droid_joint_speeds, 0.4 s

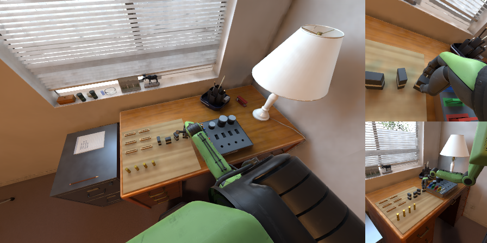R joints 5 14 88 -57 38, 527 -276 77, 9 14 -99, 85 -52 0, 15, tips 16 31 124, 24 61 125, 6 61 125, -10 40 61. Torso joints 824. Base. Head -28 52. Camera 117 -36 812, 54 -29 -79, -47 -88 0

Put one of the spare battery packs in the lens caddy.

[-0.12, 0.31, 0.57, -0.51, 0.55, 0.99, 0.000, 0.000, 0.000, 0.000, 0.000, 0.000, 0.000, 0.000, 0.000, 0.000, 0.003, -0.010, 0.000, 0.000, 0.000, 0.000, 0.00, 0.00]
